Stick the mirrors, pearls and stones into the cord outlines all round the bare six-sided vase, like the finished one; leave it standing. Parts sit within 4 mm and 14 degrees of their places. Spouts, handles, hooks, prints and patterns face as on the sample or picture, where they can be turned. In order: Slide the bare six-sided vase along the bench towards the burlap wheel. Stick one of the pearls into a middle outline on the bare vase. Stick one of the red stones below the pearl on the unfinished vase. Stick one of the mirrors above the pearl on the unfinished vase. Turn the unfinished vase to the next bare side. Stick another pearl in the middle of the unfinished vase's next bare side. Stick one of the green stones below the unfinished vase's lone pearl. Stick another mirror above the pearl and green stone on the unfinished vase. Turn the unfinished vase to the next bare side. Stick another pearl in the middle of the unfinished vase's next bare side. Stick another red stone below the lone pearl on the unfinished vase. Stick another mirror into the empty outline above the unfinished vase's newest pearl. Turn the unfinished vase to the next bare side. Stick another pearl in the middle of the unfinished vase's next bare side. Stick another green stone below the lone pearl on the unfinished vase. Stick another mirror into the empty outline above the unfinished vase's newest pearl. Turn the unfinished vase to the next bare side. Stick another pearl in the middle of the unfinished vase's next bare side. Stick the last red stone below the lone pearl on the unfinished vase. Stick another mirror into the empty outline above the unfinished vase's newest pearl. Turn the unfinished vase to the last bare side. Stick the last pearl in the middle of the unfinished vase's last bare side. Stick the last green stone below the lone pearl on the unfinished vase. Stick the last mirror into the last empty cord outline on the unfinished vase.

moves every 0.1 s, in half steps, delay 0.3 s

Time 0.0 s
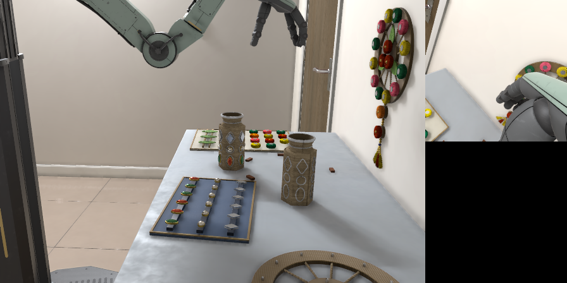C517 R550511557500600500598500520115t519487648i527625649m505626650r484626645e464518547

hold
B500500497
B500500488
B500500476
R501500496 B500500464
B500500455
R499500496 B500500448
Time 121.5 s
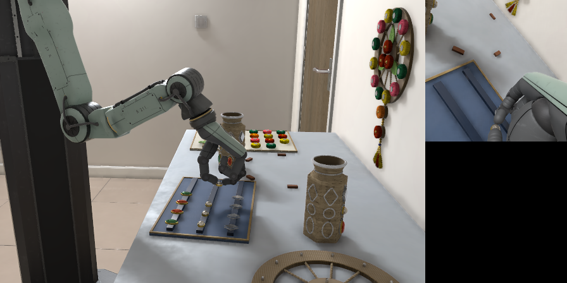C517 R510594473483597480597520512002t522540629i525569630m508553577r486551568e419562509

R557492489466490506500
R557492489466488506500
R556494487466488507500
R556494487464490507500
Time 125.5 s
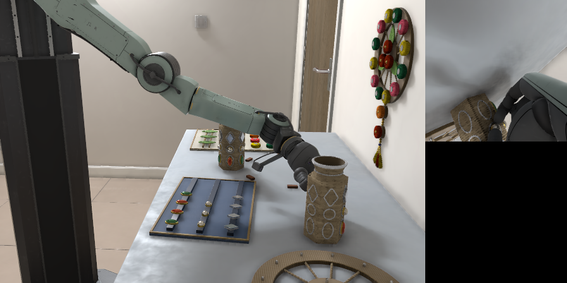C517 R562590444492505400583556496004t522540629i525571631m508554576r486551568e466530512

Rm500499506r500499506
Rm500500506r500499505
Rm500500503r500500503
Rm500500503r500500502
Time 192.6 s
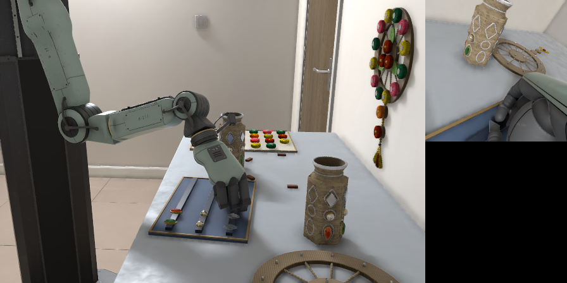C517 R515603460515598508542501409005t522539629i524574631m508552589r486548579e412565513

R500502500500502500500t500500499i500498499
R500502500t501503498i501496497m500500498r500500498
R500500502500500500500t501506497i501495496m500499496r500500496
Rt501506497
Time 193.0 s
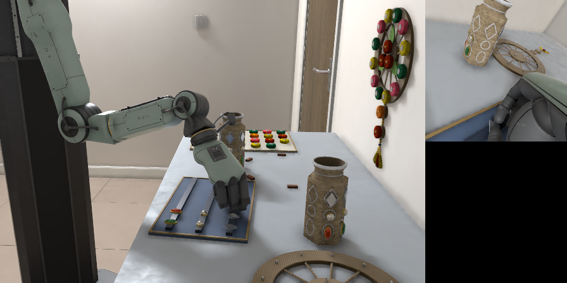C517 R515603460515598508542501409002t522540629i524570632m508552589r486548579e412565513

R500500500t501507497i501494497m500500496r500500497
Rm500500496r500500497
Rm500500496r500501497
Rm500500496r500501497
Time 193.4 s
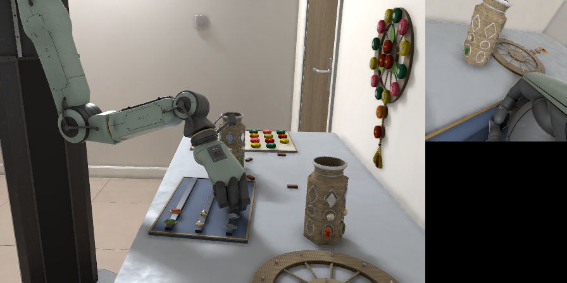C517 R515603461515598508542501409002t522540629i524570631m508551586r486548575e412565513

Rm500500496r500501497
R500500498505500503500
R500498498515500507500m500501497r500501497
R500492498519500508500
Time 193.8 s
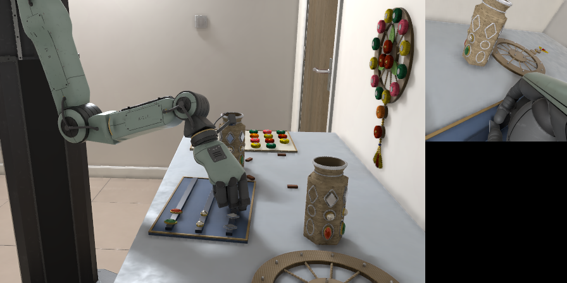C517 R515603460515598508542501409002t522540629i524570631m508551580r486549572e412565513

R500486498513500507500
R502478498500494508500m500502499r500501499
R505474503489486514500
R512472502482480517500
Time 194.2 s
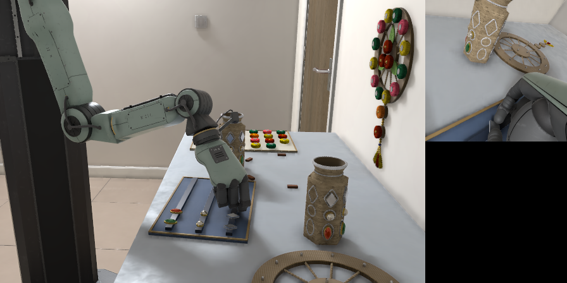C517 R515602460511598518541512410002t522540629i524570631m508552577r486550568e417564510

R518476502482476521500
R526478501481476523500
R533480500482478521500
R537482499482478521500
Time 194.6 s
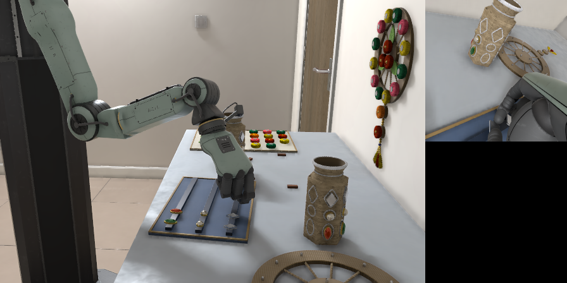C517 R517596460496600508552509415003t522540629i524570631m508554576r486551568e423561509

R537484499482476521500
R537486499482476521500
R537486499480478518500
R536486501480476518500
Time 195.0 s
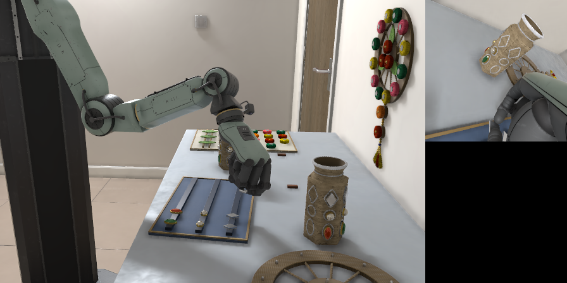C517 R523592460482598494563507423003t522540629i524570631m508554576r486551568e434556509

R535488501482476521500
R535488499482478521500
R535488499482478519500
R535488501480476518500
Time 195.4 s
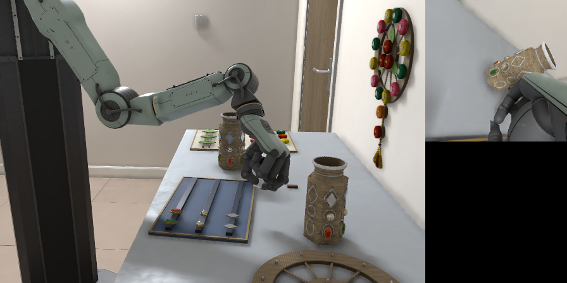C517 R531589459469592476575508435003t522540629i524570631m508554576r486551568e443551510

R533488500480476518500
R533490500482476521500
R533490498482476521500
R535488501482476519500
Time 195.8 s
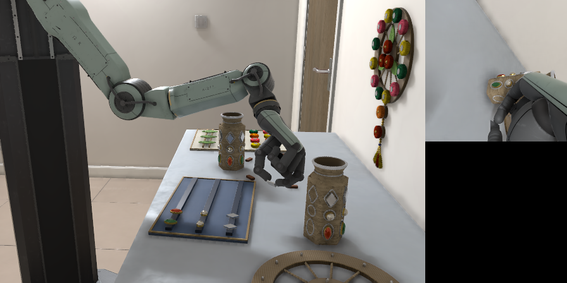C517 R538586458461581457584512447003t522540629i524570631m508554576r486551568e450546512

R537488499482478519500
R537488497482478519500
R539488498482476519500
R540488496482476519500
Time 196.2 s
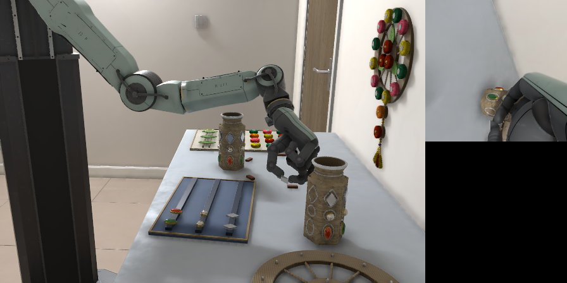C517 R546583457459568439590520461003t522540629i524570631m508554576r486551568e458540513

R536490493480476518500
R530494494480476520500
R524496493482476521500
R520498492482476519500
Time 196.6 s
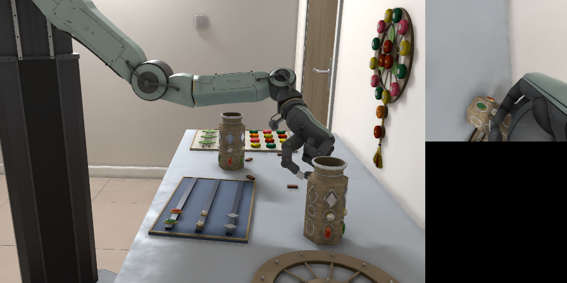C517 R554580455461551423592529473003t522540629i524570631m508554576r486551568e464533515

R516502491482476519500
R512504490482478521500
R507506487482478521500
R503510486482478519500
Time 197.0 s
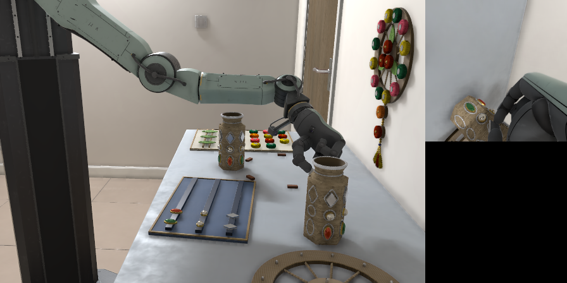C517 R560579453469533411590541484003t522540629i524570631m508554576r486551568e467530515

R499514484484480517500
R498510487489484512500
hold
hold
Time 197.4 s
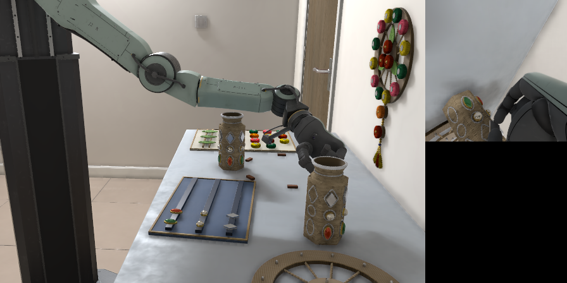C517 R562580449482515403584554493003t522540629i524570631m508554576r486551568e466531515

R500498500
hold
R499500494
R499500484
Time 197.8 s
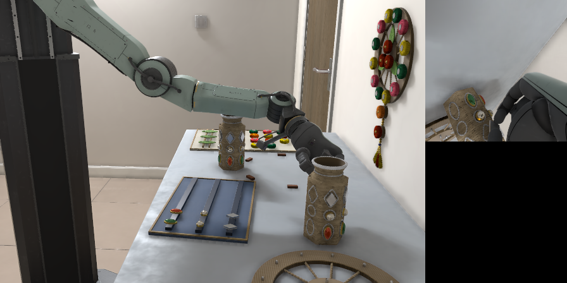C517 R562580448486513402583556495003t522540629i524570631m508554576r486551568e464533515

R500498478
R500498480
R499500484
R500502490
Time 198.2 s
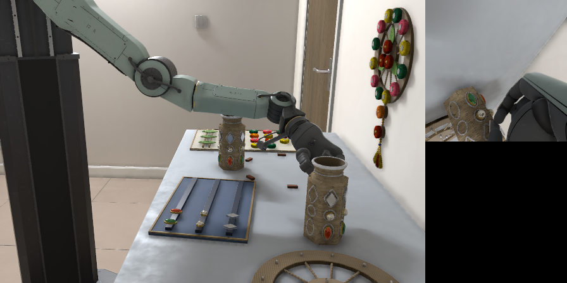C517 R562580446485513402583556495003t522540629i524570631m508554576r486551568e465533513

R499500494
R499500496
R499500496
hold
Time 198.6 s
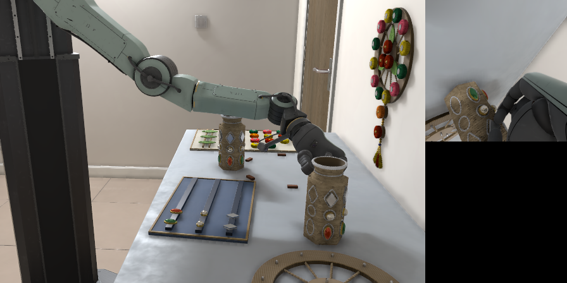C517 R562580443485513402583556495003t522540629i524570631m508554576r486551568e465532512

Rt500503499i500497499
R500500498t500500499i500499500
Rt500499500i500501500
Rt500499500
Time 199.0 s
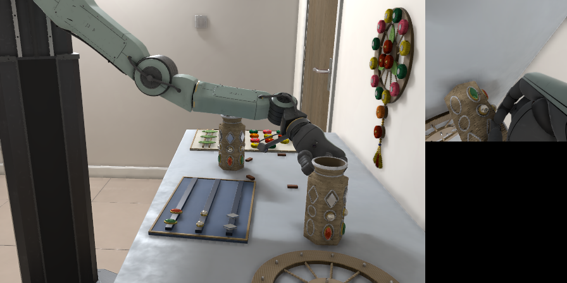C517 R562580443485513402583556495003t522540629i524570631m508554576r486551568e465532512

Rt500498500i500502500
Rt500499500i500503500m500499506r500498505
Rt500501500
Rt500501500m500499504
Rm500499504r500500503
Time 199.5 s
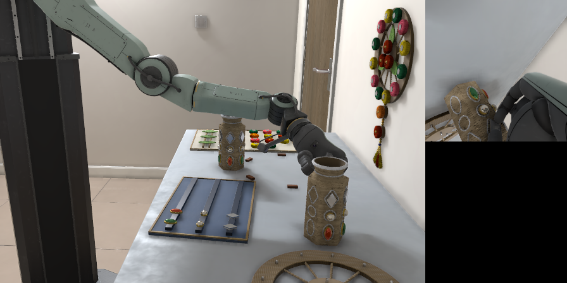C517 R562580442485513402583556495006t522538629i524572631m508554577r486551569e465532512

Rm500499505r500499505
Rm500500506r500499505
R499498506500500498500t500499500i499501499r500499504
R501496516503502496500m499500503
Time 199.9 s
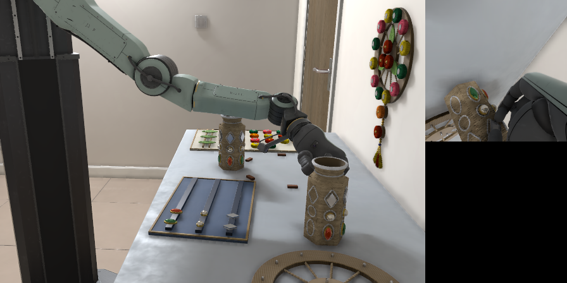C517 R562580442485513402583556495005t522539629i524574631m508552585r486549576e465532512

R502488521509506494500r500500502
R503474517517512487500
R502466511524518482500
R501466506526518481500
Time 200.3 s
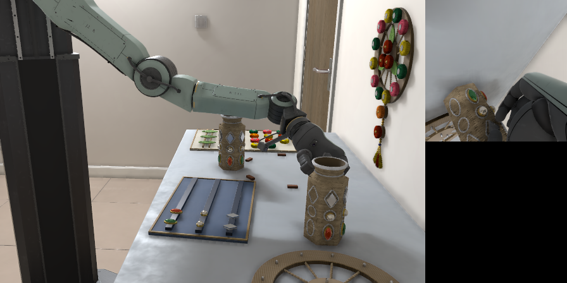C517 R562579446483518403585552495006t522538629i524575630m508552589r486548579e465533513

R501466504526518481500
R501468506526518481500
R501464506526518481500
R499466504526518481500
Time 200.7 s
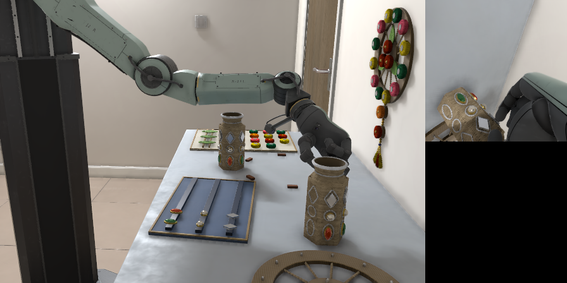C517 R562573447475537410590542493006t522538629i524575630m508552589r486548580e465532512

R500468502526518481500
R500470500524518480500
R501472496524518480500
R499476494526518483500
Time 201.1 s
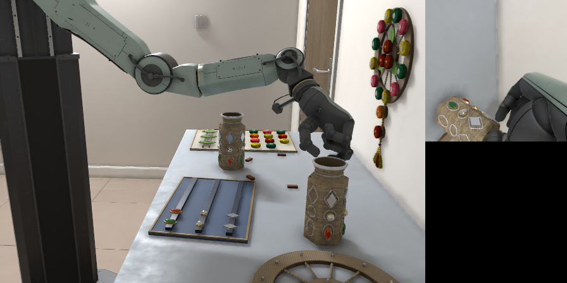C517 R562566449471560426595528487006t522538629i524575630m508552589r486548580e466530509

R498478489526518483500
R498478487526518481500
R497482483526518481500
R498484481526516481500
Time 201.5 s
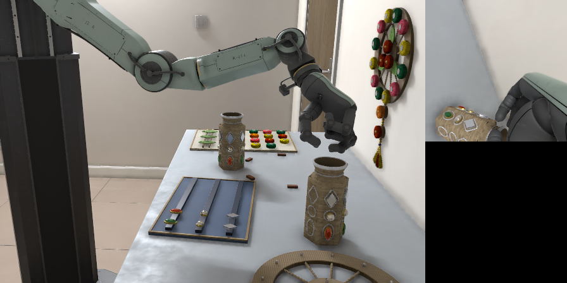C517 R562562449472575441596519479006t522538629i524575630m508552589r486548580e467528505

R496488479526516481500
R497490475526518481500
R498492471526518481500
R496494469526518481500
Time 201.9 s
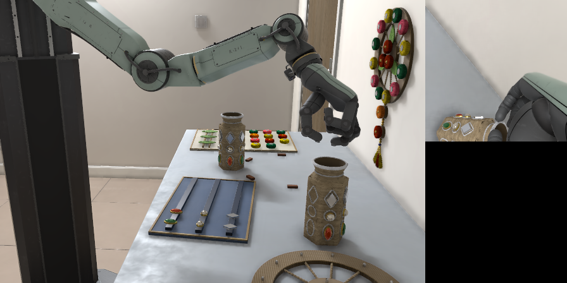C517 R561559446478589461595510470006t522538629i524575630m508552589r486548580e466527498

R496496467524518480500
R497498465524516480500
R496498467526516481500
R494500468524516482500
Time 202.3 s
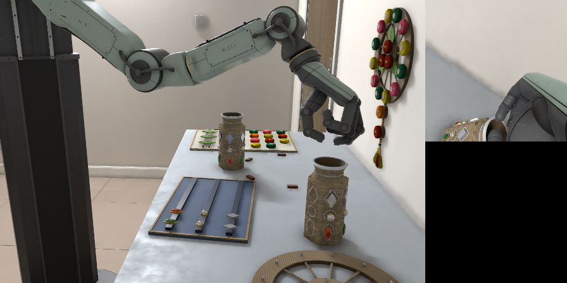C517 R561558440488597482591504458006t522538629i524575630m508552589r486548580e464526491

R497500475517512487500
R498500489507506493500
hold
R500500502500500500500
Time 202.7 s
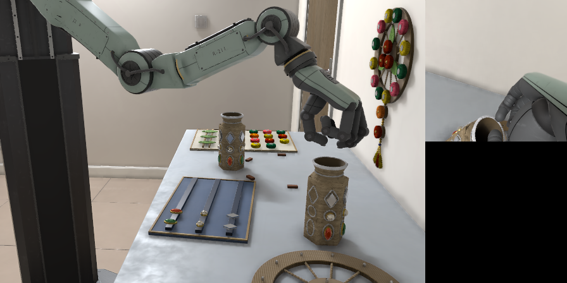C517 R561558434499600499586500449006t522538629i524575630m508552589r486548580e461526485

hold
Rt500499502i500502503m500500502
Rt501492509i498512513m500501513r500499506
Rt501478518i498529519m499512537r499503531
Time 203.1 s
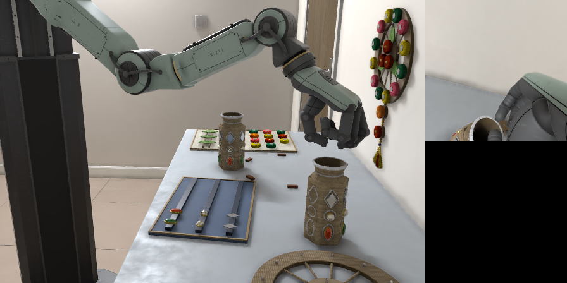C517 R561558434500600500585500448006t522538629i524575630m508552589r486548580e460526484

Rt499462518i501541514m498545554r498527556
Rt498463510i503531505m498569543r498569555
Rt497473500i503517499m499558519r499567531
Rt498487497i504507498m500529502r499547506
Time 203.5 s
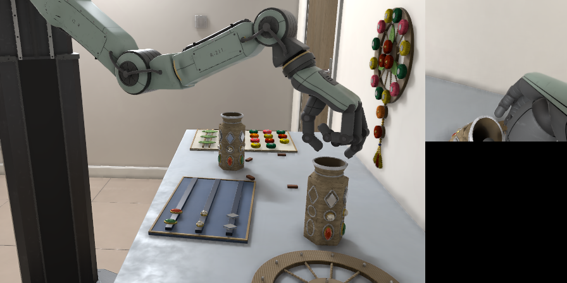C517 R561558434500600500585500448053t523515648i522607651m506566631r485552615e460526484

Rm500510499r500519498
Ri502503499
hold
Rr500501500
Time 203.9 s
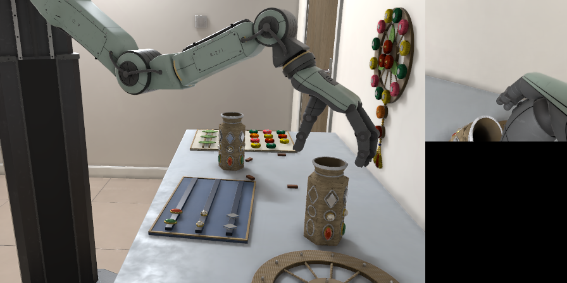C517 R561558434500600500585500448115t520488648i527621650m505624650r484623646e460526484

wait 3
R500512500t500507501i500499500m500498500r500498500
R500524500t500510501i500496500m500494500r500494500
R500534500i500494499m500491500r500491500
R500538500t500506500i500495498m500490500r500490500
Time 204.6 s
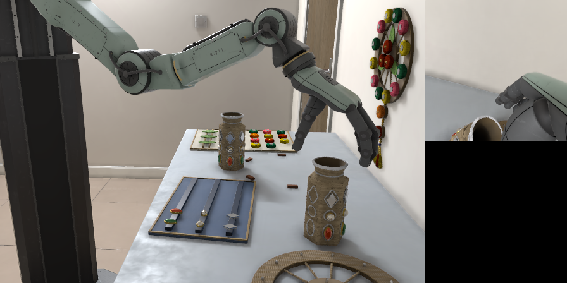C517 R561559434500600500585500448115t519489648i527621650m505626650r484626645e460527484

R500540500t500506500m500490500r500490500
R500538500t500506500i500500499m500495500r500495500
R498534500i500497500m500495500r500496500
R498528500t500504500m500499500
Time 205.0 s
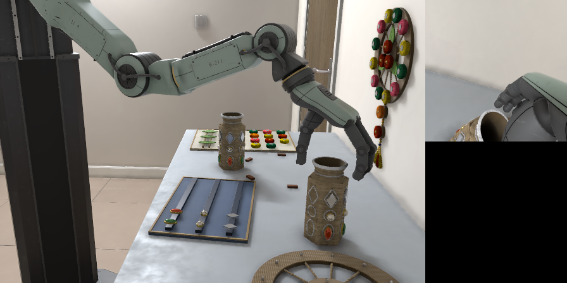C517 R561567434500600500585500448094t520500648i527612650m505613650r484613645e459529485

R500516500t500508501i500494501m500498500
Rt500500501i500499500
Rt500498500
Rt500500499i501500500m500498500r500498500
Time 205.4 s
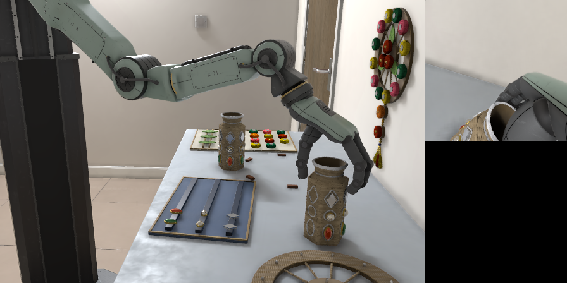C517 R561573434500600500585500448084t520506649i527608650m505610650r484610645e458530486

Rt500505499i500496500m500495500r500495500
Rt500509500i500492500m500492500r500492500
Rt500505500i500490500m500490500r500490500
Rt500505500i500495500m500495500r500495500
Rt500499500i500501500m499500500r500495500
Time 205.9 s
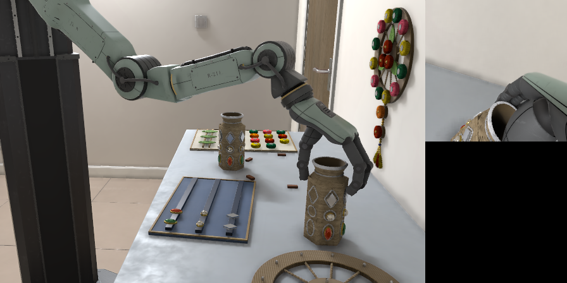C517 R561573434500600500585500448075t520510648i527603650m506604650r484604645e458530486

Rt500504500i500498500m500499500r500496500
Rt500509500i500494500m500497500
R500500500500502500500t500513499i500492499m500496499
R499498504500514500500
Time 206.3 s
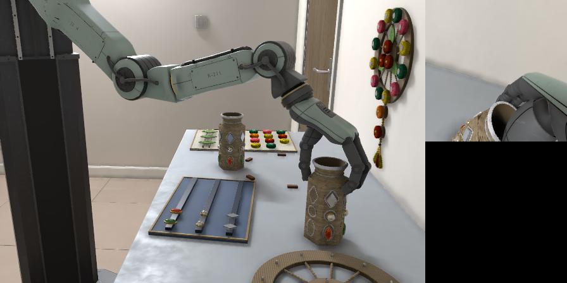C517 R561573434500600500585500448071t520511649i527601650m505601650r484597645e458530486

R500494508500528500500t501512499i500491499m500494499r500498500
R500494508500546500500
R502496502498558500500
R502494500498564500500
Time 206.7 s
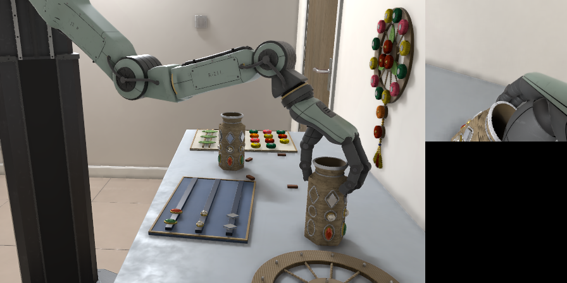C517 R561573434500600500581500442068t519514648i527600650m505601650r484595645e459530487

R502494500498568500500
R502494500498562500500
R502494500498554500500
R500496498498550500500
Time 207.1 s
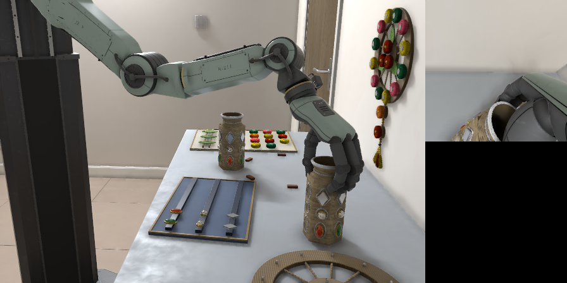C517 R561573435500600501548501413067t519513648i528599650m505600650r484593645e465525492

R502496502498544500500
R501498506500536500500
R500500508500522502500
Rt501511500i499493500m500496500
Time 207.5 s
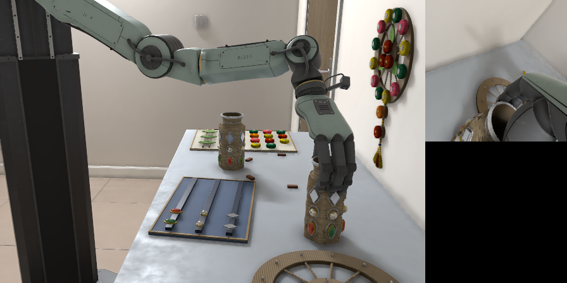C517 R561573435500600500506500400067t519513648i528599650m505600650r484593645e474512494

Rt501505500i500497500m500498500
Rt500499500i501500500m500500499
Ri501500500m500501500r500501500
Rt500499500i500501500r500502500
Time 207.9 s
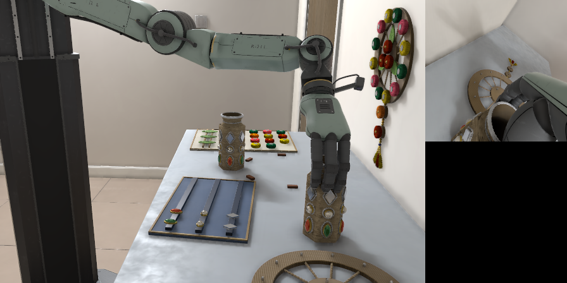C517 R561573436500600500496500400068t519513649i527600650m505600650r484593645e477504494

Rt500499500m500501500
Rt500498500i500502500m500502500r500503500
Rt500494500i500505500m500506500r500507500
Rt500492500i500508500m500509500r500513500
Rt500494500i499506500m500506500r500511500
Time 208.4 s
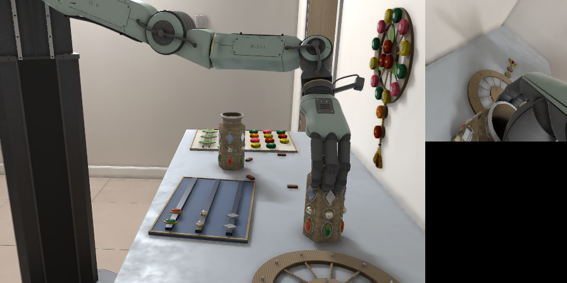C517 R561573436500600500496500400072t519511649i528602650m505602650r484595645e477504494

Ri499502500m500501500
hold
Rt500499500i501500500m500499500r500502500
R498488500t500496500i500504500m500504500r500505500
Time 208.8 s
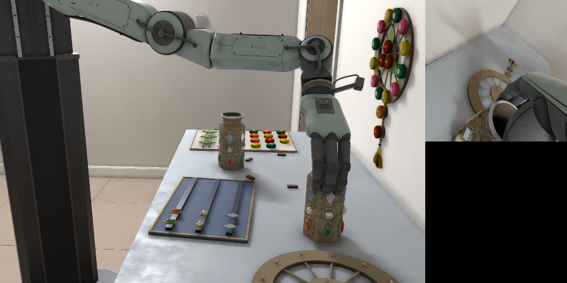C517 R561573436500600500496500400087t519504649i527610650m505610650r484608645e477504494

R500472500t500494500i500506500m500506500r500507500
R500452500
R500434500m500503500
R498438500
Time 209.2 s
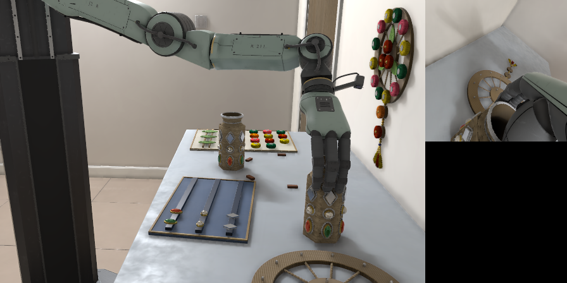C517 R561570436500600500496500400095t519499649i527613650m505613650r484614646e477506494

R498454500500500500500
R500476498
hold
R500500500
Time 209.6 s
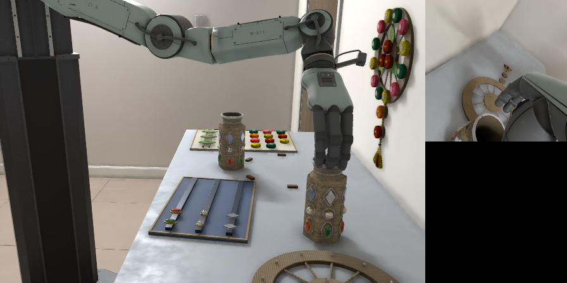C517 R561558436500600500496500400100t519497649i527615650m505616650r484616645e477506494

hold
hold
Rt500499500i499502500m500496500
Rt500497500i497504500m500477493r500484499
Rt501493500i495507500m501449473r500453485
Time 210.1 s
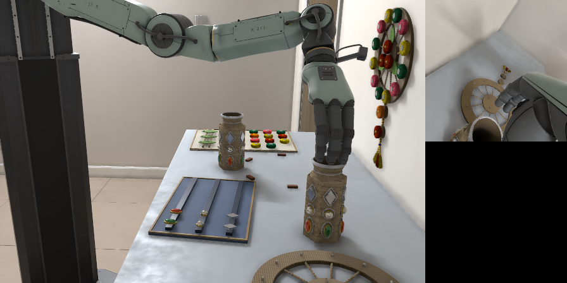C517 R561557436500600500496500400100t519497649i527615650m505616650r484616645e477506494

Rt500492499i494507499m502448453r502438457
Rm503466455r503455441
Rr502482458
Rt500499500m501497490
